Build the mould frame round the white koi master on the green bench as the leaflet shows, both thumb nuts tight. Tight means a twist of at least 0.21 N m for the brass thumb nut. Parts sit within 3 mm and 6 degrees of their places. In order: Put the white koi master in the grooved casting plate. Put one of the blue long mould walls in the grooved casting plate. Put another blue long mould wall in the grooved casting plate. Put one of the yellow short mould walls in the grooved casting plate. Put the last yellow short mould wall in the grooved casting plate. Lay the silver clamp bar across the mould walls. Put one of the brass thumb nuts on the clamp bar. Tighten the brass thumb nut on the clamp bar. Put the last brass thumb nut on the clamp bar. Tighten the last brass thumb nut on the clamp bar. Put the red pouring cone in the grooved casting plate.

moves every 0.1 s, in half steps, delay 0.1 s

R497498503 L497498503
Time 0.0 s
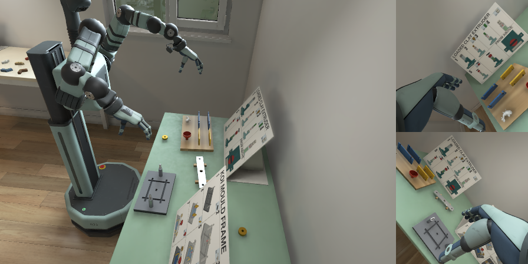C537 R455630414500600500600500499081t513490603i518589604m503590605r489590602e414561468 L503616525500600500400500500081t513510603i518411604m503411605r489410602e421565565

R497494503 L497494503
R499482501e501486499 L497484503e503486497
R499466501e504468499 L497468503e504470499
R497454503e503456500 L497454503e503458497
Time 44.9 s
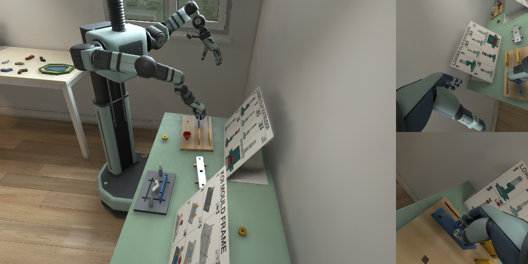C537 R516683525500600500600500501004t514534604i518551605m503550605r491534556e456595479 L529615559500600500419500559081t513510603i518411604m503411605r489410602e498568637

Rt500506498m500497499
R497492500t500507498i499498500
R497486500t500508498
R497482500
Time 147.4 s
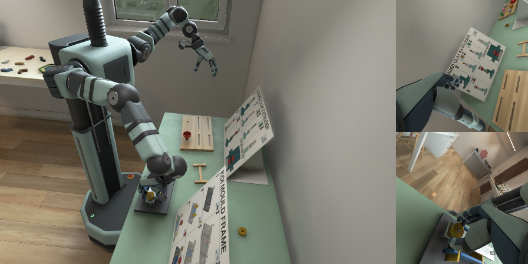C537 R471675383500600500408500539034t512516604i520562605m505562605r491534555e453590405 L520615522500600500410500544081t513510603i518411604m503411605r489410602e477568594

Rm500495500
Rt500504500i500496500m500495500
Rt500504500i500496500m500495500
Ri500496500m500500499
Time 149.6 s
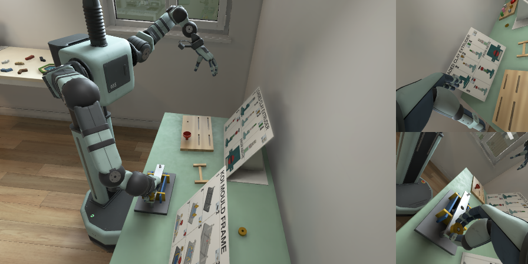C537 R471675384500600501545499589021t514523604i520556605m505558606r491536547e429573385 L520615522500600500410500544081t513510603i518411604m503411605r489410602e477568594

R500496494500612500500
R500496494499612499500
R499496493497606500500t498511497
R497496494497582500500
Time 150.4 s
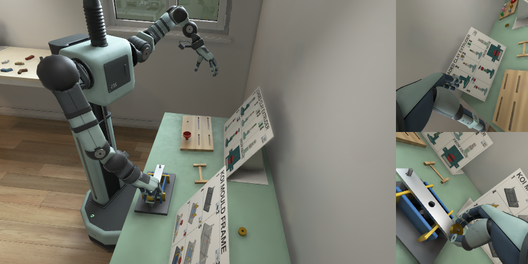C537 R472676384500600501600500497022t513522604i520555605m505557605r491536547e422563386 L521615522500600500410500544081t513510603i518411604m503411605r489410602e477568594

Rt498511497i499494498
Rt499505499i500497499m500496499
Rt500499500i500501500m500500501
Rm500501500
hold
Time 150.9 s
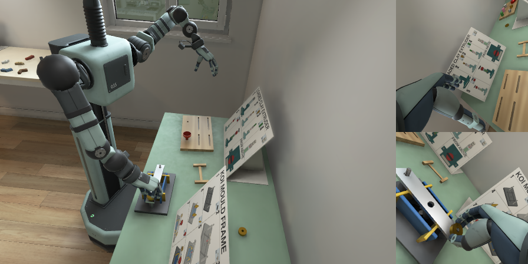C537 R472675384500600500600500497025t514520604i521557605m505558606r491536547e422563386 L520615522500600500410500544081t513510603i518411604m503411605r489410602e477568594

Rt500499500i500501500m500501499
Rm500502500
R497500497t500496500i499504500m500504500
hold
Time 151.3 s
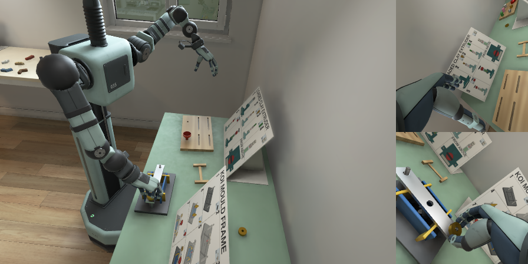C537 R471675383500600500600500497028t514519604i521559605m505560606r491536547e422563386 L520615522500600500410500544081t513510603i518411604m503411605r489410602e477568594

hold
Rt499499500i500502500r500499503
R499498501500488500500i500501500r500498505
R499498501500466500500r501498506
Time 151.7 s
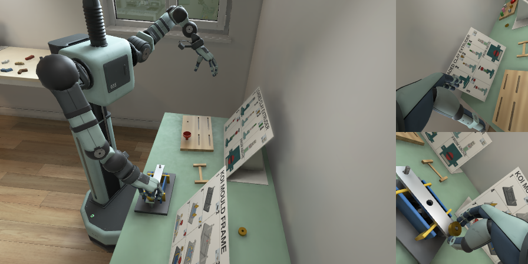C537 R471675383500600500600500500034t513516604i520562605m505562606r491535550e422563386 L520615522500600500410500544081t513510603i518411604m503411605r489410602e477568594

R497500500500440500500r500499505
R497500500500414500500
R499500501500400500500r500500502
R499500501500396500500
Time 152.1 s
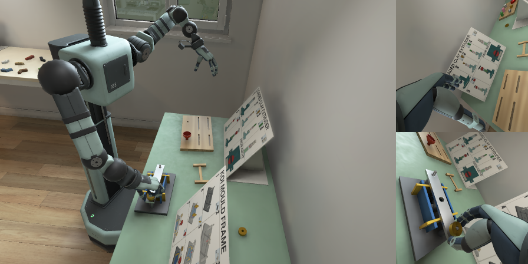C537 R471675383500600500585500553034t513516604i520563605m505562606r491534554e424568384 L520615522500600500410500544081t513510603i518411604m503411605r489410602e477568594

R499500501500396500500
R497498503500396500500
R497498503500396500500
R497500503500396500500
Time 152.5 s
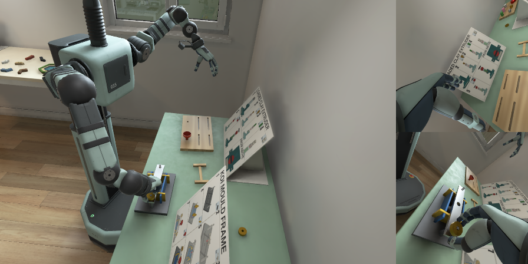C537 R472675383500600500525500597034t513516604i520563605m505562606r492534555e433578386 L520615522500600500410500544081t513510603i518411604m503411605r489410602e477568594

R496500501500410500500
R496500501500436500500
R497498503500464500500
R497498503500484500500
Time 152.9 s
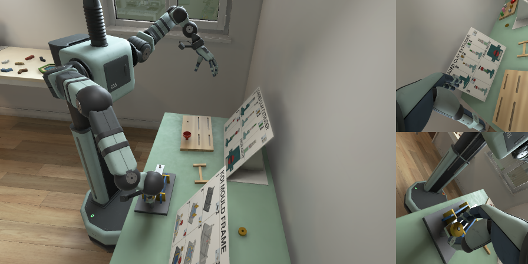C537 R472675383500600500476500597034t513516604i520563605m505562606r492534555e439585389 L521615522500600500410500544081t513510603i518411604m503411605r489410602e477568594

hold
hold
Ri500499500m500499500
Rt500503501i500496500m500495500
Rt500505501i500495500m500494500
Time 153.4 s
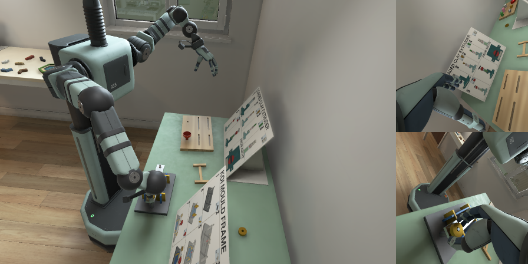C537 R472675383500600500474500597032t513516604i520561605m505561606r492534555e439585389 L520615522500600500410500544081t513510603i518411604m503411605r489410602e477568594

Rt500505500i500494500m500494500
Rt500506500i500494500m500499500
Ri500499500m500499499
Rt500510498i499496499m500494498
R497500500t501516495i499493497m500490496r500500497
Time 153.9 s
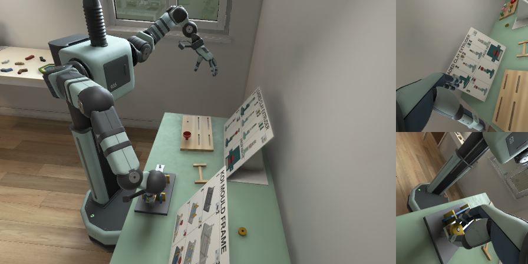C537 R472675383500600500474500597023t513522605i520557606m505558606r492534555e439585389 L520615522500600500410500544081t513510603i518411604m503411605r489410602e477568594

Rt501517494i499491497
R497500500500514500500t501517495i499490498m499489497
R497498500500534500500i499491498m499489497r500500498
R497498500500562500500r500500498
R499498499500588500500m500489496r500500498
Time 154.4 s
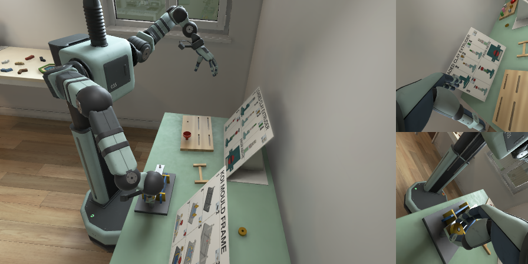C537 R471675383500600500491500600022t512522604i520556605m505557606r492534552e436582387 L520615522500600500410500544081t513510603i518411604m503411605r489410602e477568594

R499498499500604500500t502518495r500500498
R500498497500610500500t502520494i498490497m500488495r500500498e448446483
R500498497500612500500t503522493i498489497m499487495r500501498
R499498496500612500500t502523492i498488496m499486494
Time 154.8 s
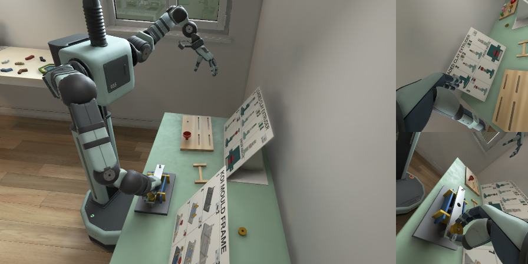C537 R471675384500600501560500580021t513522605i520556605m506557606r492534549e426571384 L520615522500600500410500544081t513510603i518411604m503411605r489410602e477568594

R499498496500610500500r500501499
R499498496500610500500r500501499
R499498496499610501500
R499498496499610501500
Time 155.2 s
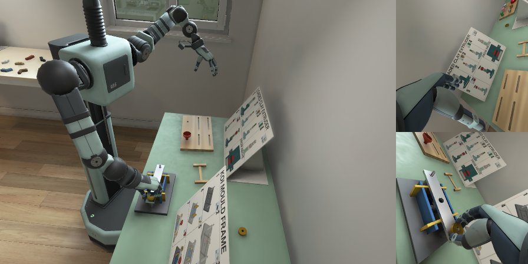C537 R471676384500600501599500513021t514523605i520556605m505557605r492535548e422564385 L520615522500600500410500544081t513510603i518411604m503411605r489410602e477568594

R499498496499604499500
R499498496499592499500
R497500497500582500500
R497498497500568500500
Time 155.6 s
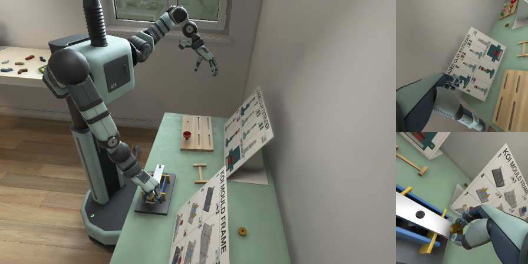C537 R471676384500600501584500445021t513522605i520555605m505556605r492536547e432560395 L521615522500600500410500544081t513510603i518411604m503411605r489410602e477568594

R496498496500552500500
R496498496499530501500
R496498496499514501500
Rt505524491i498490497m499487495r500501499
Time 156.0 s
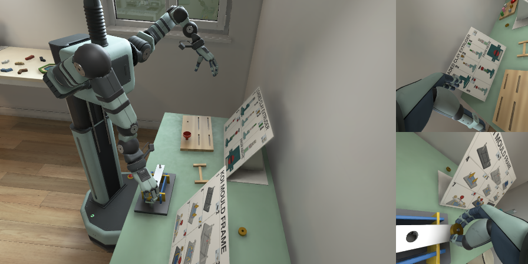C537 R472675384500600500563500422021t511522605i520554605m506556605r492536547e438561401 L521615522500600500410500544081t513510603i518411604m503411605r489410602e477568594

hold
Rt505520494i498492498m499490497
Rt502508499i499497499m500496499r500499500
Rt499500500i500500499m501500500r500499501
Rt500499500i500501500
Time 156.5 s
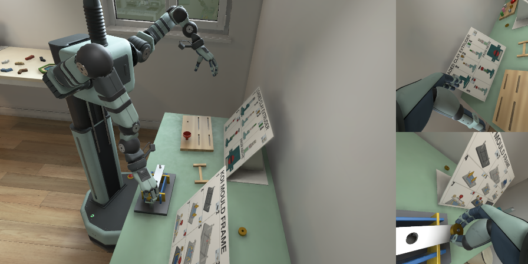C537 R472675383500600500562500422022t511521605i520555605m505557606r492536547e439561401 L521615522500600500410500544081t513510603i518411604m503411605r489410602e477568594

Rm500501500
Rt500500499i500501500m499501499
Rt500499500i500502500m499503500
Rt500495500i500507500m500506500r500499502
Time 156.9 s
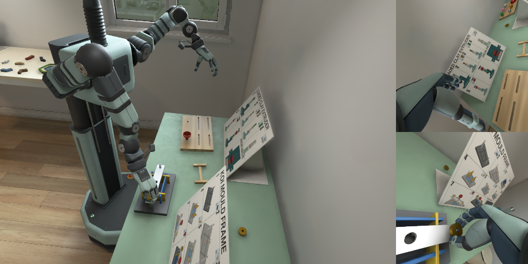C537 R471675383500600500562500421026t511519605i520557605m505558605r492536547e439560401 L520615522500600500410500544081t513510603i518411604m503411605r489410602e477568594

R497500500t501495500m500504500r500499504
Rt501497500i500504500r500498505
Rt501500500r500499505
Rr500500504
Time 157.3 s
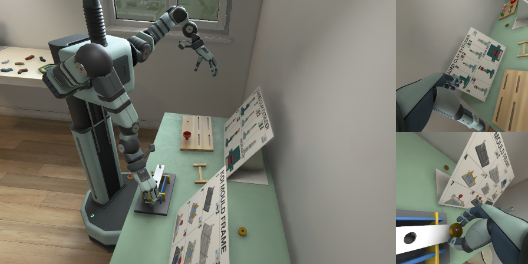C537 R471675383500600500562500421035t512514605i520563605m505562605r492534552e439560401 L520615522500600500410500544081t513510603i518411604m503411605r489410602e477568594

hold
Rt501501500
Rr500500501
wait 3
Rt500504500i500497500m500497500
Rt500506500i500495500m500495500
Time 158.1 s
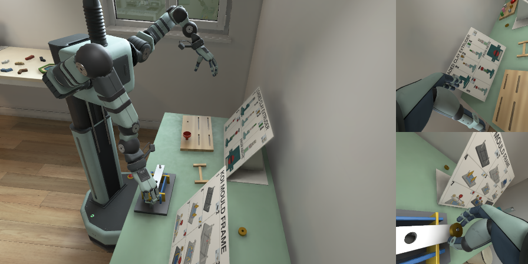C537 R471675383500600500562500422033t513516605i520562605m505562605r492534555e439560401 L520615522500600500410500544081t513510603i518411604m503411605r489410602e477568594

Rm500495500
Rt500505500i500495500m500495500
Rt500500499i500495500m500495500
Ri500495500m500499500
Rt500507499i499498500m500497499
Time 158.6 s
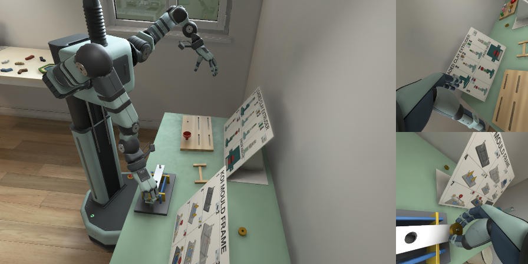C537 R471675383500600500562500422025t513519604i521555606m505557606r492534555e439560401 L520615522500600500410500544081t513510603i518411604m503411605r489410602e477568594

Rt502520495i498494498m500492497r500500498
Rt503530489i498489496m499487494
Rt503532487i498486495m499485493r500500497
R499500499500506500500i498485495m499484493
R499500499500520500500r500500498
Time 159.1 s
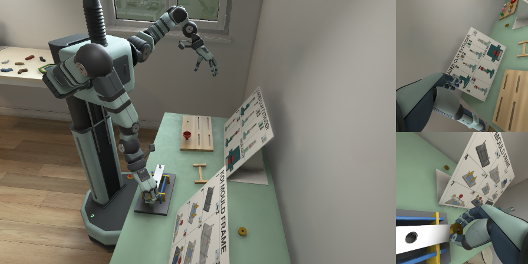C537 R471675383500600500562500421020t513523604i520555605m505556605r492534553e439561401 L520615522500600500410500544081t513510603i518411604m503411605r489410602e477568594

R497500500500534500500r500500498
R497500500500540500500r500500498
R496500501500540500500
R494500500500540500500t507531487i498487495r500500498
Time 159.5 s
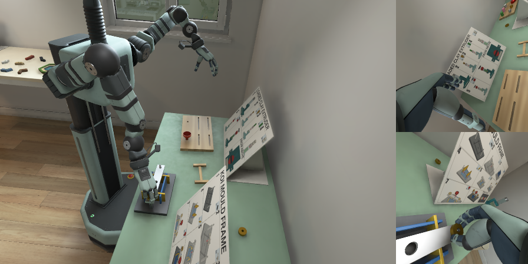C537 R472675383500600500542500409020t509523604i520554605m505557606r492534551e444562407 L521615522500600500410500544081t513510603i518411604m503411605r489410602e477568594

R493500501503540500500
R493500501501540501500
R493502501501542501500t510530488m499482492r500501498
R494502503500542500500
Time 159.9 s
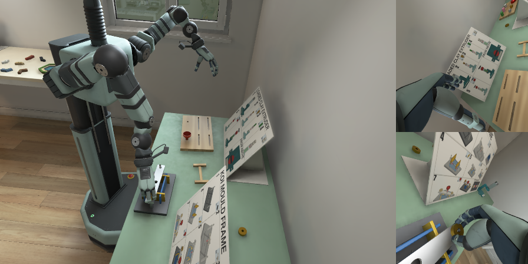C537 R472675383500600500515500401020t507523604i521553605m505558606r492534549e448564411 L521615522500600500410500544081t513510603i518411604m503411605r489410602e477568594

R494502503500538500500
R494500503501532501500t513529488i496487495r500501499
R494500503501522501500
hold
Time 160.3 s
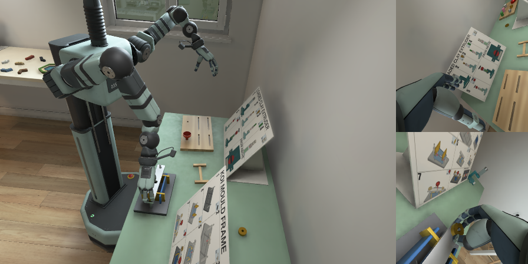C537 R471675384500600500490500401018t507525604i522555605m503557606r492535547e450566412 L521615522500600500410500544081t513510603i518411604m503411605r489410602e477568594

R496500501501504499500t513528488i496485495
hold
Rt513529487
R496502501501500501500t508517495i497491497m501490496
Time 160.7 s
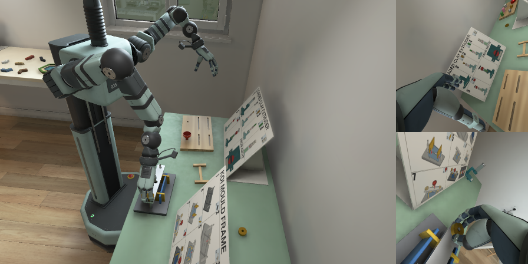C537 R471675384501600499487500401019t509525604i522555605m503557605r492536547e450566412 L520615522500600500410500544081t513510603i518411604m503411605r489410602e477568594

Rt500502500i500499500m500499500
Rt499499500i500500499m500501500
Ri500501500
Rt500499500
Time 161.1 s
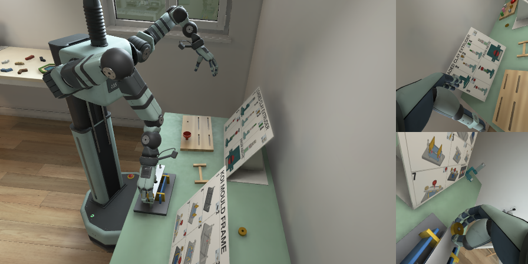C537 R471675384500600500487500401022t508523604i523556605m503559606r492536547e450566412 L521615522500600500410500544081t513510603i518411604m503411605r489410602e477568594

Ri499501500m500501500
R497500500t500495500i499504500m500504500
Rt502493500i499506500m501507499r500499504
Rt503494500i498506500m502505499r500498505
Rt504497500i498503500m502501500r500498507
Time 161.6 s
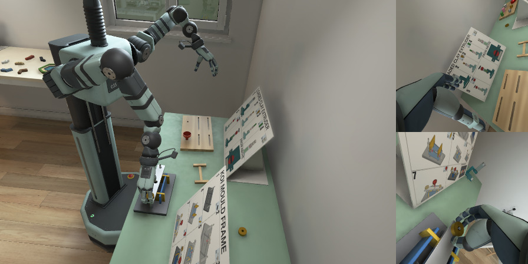C537 R471676384500600500487500401033t509518604i522562605m503564605r492535549e450566412 L520615522500600500410500544081t513510603i518411604m503411605r489410602e477568594

Ri498500500m501498500
Rr500500503
Rr500500502
Ri500499500
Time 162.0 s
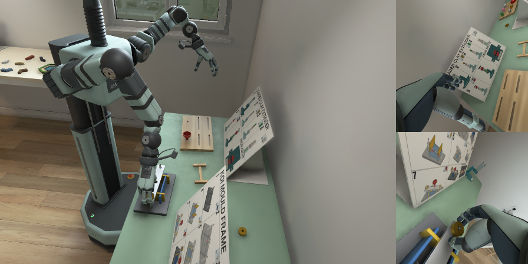C537 R471675384500600500487500401034t512516604i520563605m505563605r492533555e450566412 L520615522500600500410500544081t513510603i518411604m503411605r489410602e477568594

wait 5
R499498499
hold
hold
hold
hold
Lr500506501
Li501500500m501500500r500528499
R497500500 Li502500500r501552479
Lm502500500r502548457
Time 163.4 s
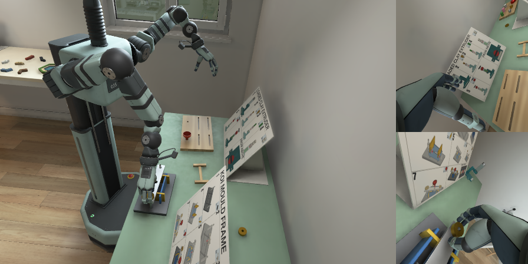C537 R471675384500600500487500401034t512516604i520563605m505563605r492533555e450566412 L520615522500600500410500544081t513510603i518411604m504411605r490428603e477568594

Lr500527459
Lr500505476
Lr501501492
Lr501500495
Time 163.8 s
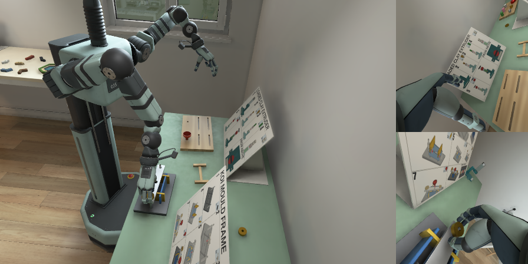C537 R471675384500600500487500401034t512516604i520563605m505563605r492533555e450566412 L520615522500600500410500544081t513511603i520411604m505411605r491466559e477568594

L500506497500502500500t500497501i500506501m500503500
L504520493500508500500t500494501i500509501m500507500
L509536486500514500500t500491501i500511501m500510500
L515552481500520500500t500489500i500511500m500511500
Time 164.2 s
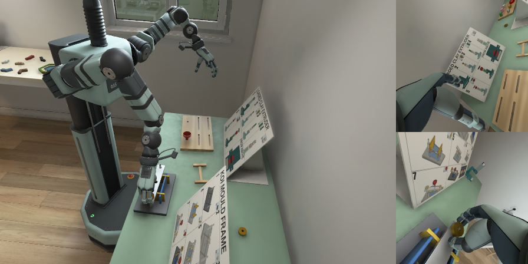C537 R471675384500600500487500401034t512516604i520563605m505563605r492533555e450566412 L521618521500600500412500547077t513506604i520419605m505415605r492466555e478570594

L522568477500526500500t500489500i500511500m500511500e526540498
L526580473499530499500t500489500i500509500m500511500e528546495
R497494500 L528588471499534499500t500494500i500504500m500505500e527542494
R497488500 L528592468499536499500t500494500i500503500m500505500e527520483
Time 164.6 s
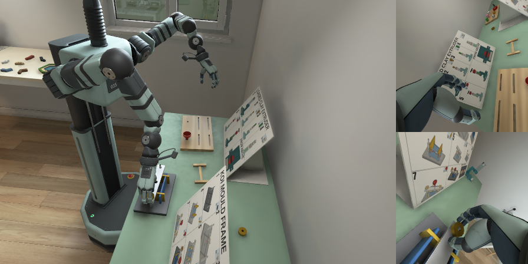C537 R471675384500600500487500401034t512516604i520563605m505563605r492534555e450566412 L527633516500600500422500563051t513493605i520431606m505429605r492466555e483578593

R496478498500498500500 L529594467499536499500t500497500m500501500e532512476
R494466500500494500500 L529592467499536499500t500489499i500506499m500506499r500500499e539512466
R490450501500482500500 L528588468499534499500t500499500i500501500m500502500r500499500e542514460
R483436502500466500500 L524580472499530499500e543512455
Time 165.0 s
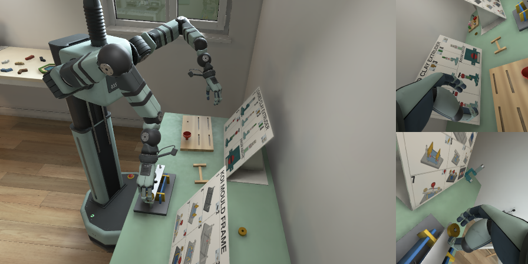C537 R471670384500600500490500400034t512516604i520563605m505563605r492534555e446560413 L533652509500600500441500581039t513486604i520435605m505433605r492466555e491580586

R476420503499452499500 L519566477499526499500t500503500r500500501e537514460
R470406503500442497500 L513550479499520499500
R467398503500436500500 L508534485499514499500
R467392503500434500500
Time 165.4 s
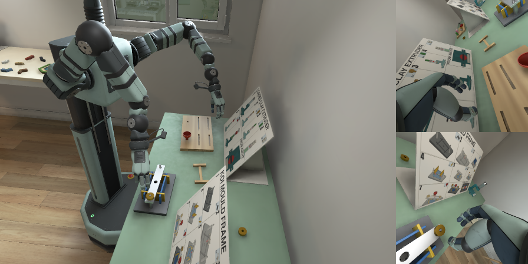C537 R466653385500600500526500403034t512516604i520563605m505563605r492534555e426542411 L538666505500600500455500589042t513488604i520434605m505433605r492466556e497583579

R472408505500442500500 L499502499500502500500
R480442502500462500500
R490468501500478500500
R496478501500486500500
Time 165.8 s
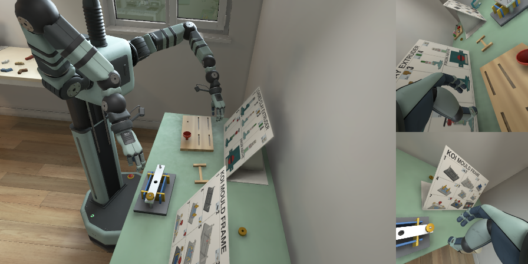C537 R461637386500600500558500418034t512516604i520563605m505563605r492534555e404535407 L538667505500600500457500590042t513488604i520434605m505433605r492466556e497583579

R494478500500486500500
R490476501500486500500 L497498500
R489476502500486500500
R491480505499486501500e459518465
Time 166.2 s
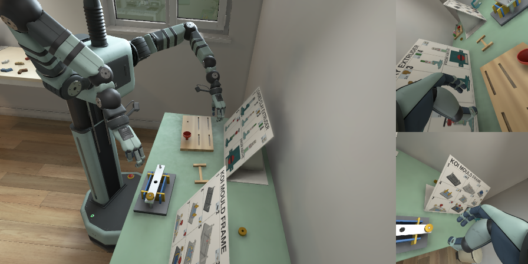C537 R461633386500600500566500425034t512516604i520563605m505563605r492534555e395534406 L538667504500600500457500590042t513488604i520434605m505433605r492466556e497583579

R496484507500484503500e447564405
R492474500500484500500e428608373
R482450492500474497500e413622390
R473430495499460499500e416620419
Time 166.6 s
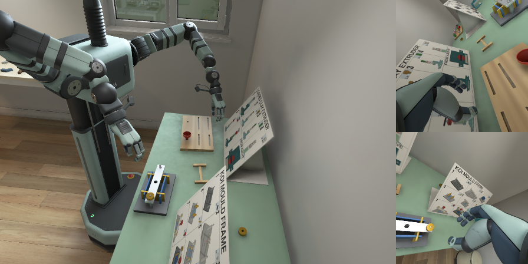C537 R460628387500600500575500434034t512516604i520563605m505563605r492534555e380552386 L538667505500600500457500590042t513488604i520434605m505433605r492466556e497583579

R474432502500460500500e442596450
R480448505500468500500e470564474
R490470504499482501500e489528488
hold
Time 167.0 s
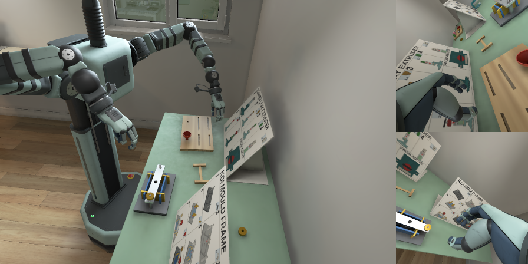C537 R455615387501600500589499455034t512516604i520563605m505563605r492534555e371567378 L538667504500600500457500590042t513488604i520434605m505433605r492466556e497583579

hold
hold
hold
hold
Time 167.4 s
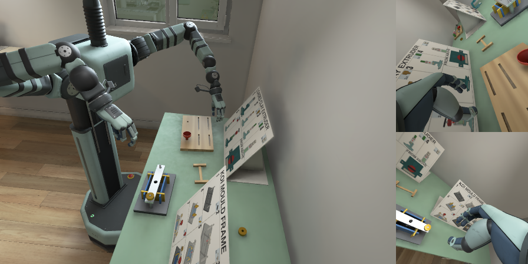C537 R455615387500600500590500456034t512516604i520563605m505563605r492534555e371567378 L538667504500600500457500590042t513488604i520434605m505433605r492466556e497583579

L499498501
R498498504 L500498503
hold
hold
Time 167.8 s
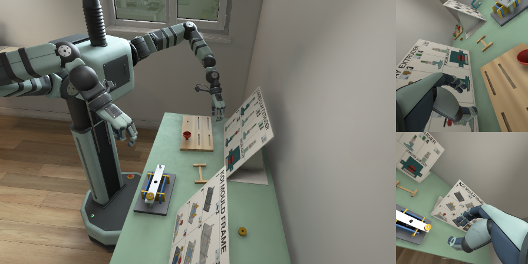C537 R455615387500600500590500456034t512516604i520563605m505563605r492534555e371566379 L538667505500600500457500590042t513488604i520434605m505433605r492466556e497583579

hold
hold
B504496496
B512488489
B521479480
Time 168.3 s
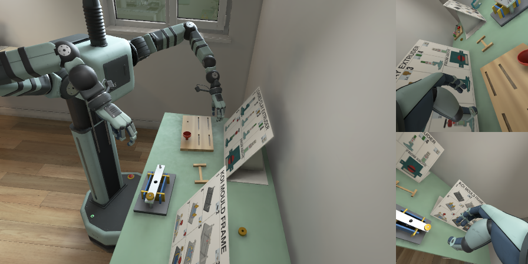C537 R454614386500600499589499455034t512516604i520563605m505563605r492534555e370566376 L539667502500600499458501591042t513488604i520434605m505433605r492466556e499583575

B529470472
B536463465
B541457461
B545454457
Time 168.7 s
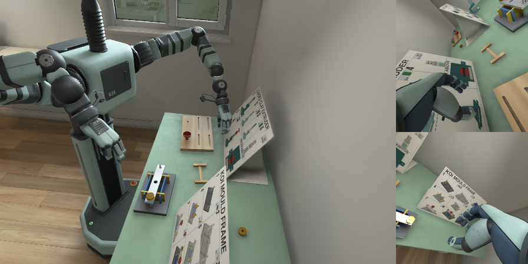C537 R450615360500600500584500446034t512516604i520563605m505563605r492534555e365567360 L545667467500600500467500594042t513488604i520434605m505433605r492466556e512583546

B547451455
B547451454
R496500498 B544453456
B542456459
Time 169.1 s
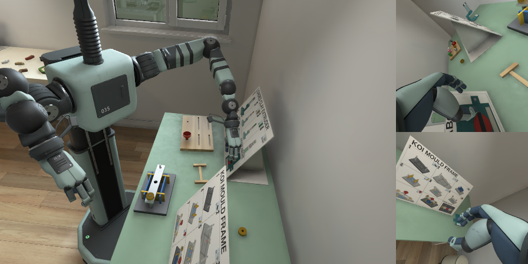C537 R439615327500600500577500436034t512516604i520563605m505563605r492534555e355567339 L547667422500600500480500598042t513488604i520434605m505433605r492466556e525583504

B538460464
B532467469
B525475476
B517483484
